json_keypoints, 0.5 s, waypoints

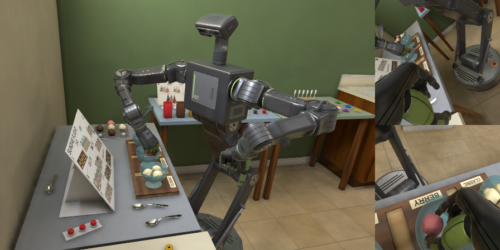R 299 -121 78, -19 -32 -93, -29 92 -26, 25, tips 15 18 124, 15 72 126, 7 45 63, -10 43 56, -22 42 51. L 333 418 232, 0 0 -100, 41 91 0, 28, tips 15 -17 124, 16 -77 125, 6 -44 74, -10 -40 66, -21 -39 59. Base. Camera 989 891 722, -62 -69 -38, -76 64 8
{"right": {"points": [321.4, -82.8, 189.4, 305.7, -141.8, 83.7, 292.6, -100.5, 72.1], "thumb": [15.4, 18.5, 124.4], "index": [14.7, 72.1, 125.6], "middle": [6.7, 44.6, 62.6], "ring": [-10.4, 43.0, 55.9], "little": [-22.0, 41.9, 51.3]}, "left": {"points": [332.2, 418.0, 352.3, 342.5, 439.7, 232.3, 322.8, 395.5, 232.3], "thumb": [15.4, -16.7, 124.4], "index": [15.5, -76.6, 125.4], "middle": [6.4, -43.6, 74.3], "ring": [-9.5, -40.3, 65.6], "little": [-21.4, -39.4, 59.4]}, "base": [0.0, 0.0, 0.000]}

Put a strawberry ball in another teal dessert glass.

{"right": {"points": [321.4, -83.1, 189.2, 306.2, -143.9, 84.0, 292.0, -98.9, 71.4], "thumb": [15.3, 16.8, 123.9], "index": [14.8, 77.0, 125.5], "middle": [6.7, 43.6, 66.7], "ring": [-10.4, 42.0, 57.9], "little": [-21.3, 41.0, 52.0]}, "left": {"points": [332.3, 417.9, 352.2, 342.5, 439.7, 232.2, 322.9, 395.7, 232.2], "thumb": [15.4, -16.5, 124.4], "index": [15.5, -76.7, 125.4], "middle": [6.5, -43.6, 73.8], "ring": [-9.5, -40.3, 65.7], "little": [-21.0, -39.4, 59.5]}}
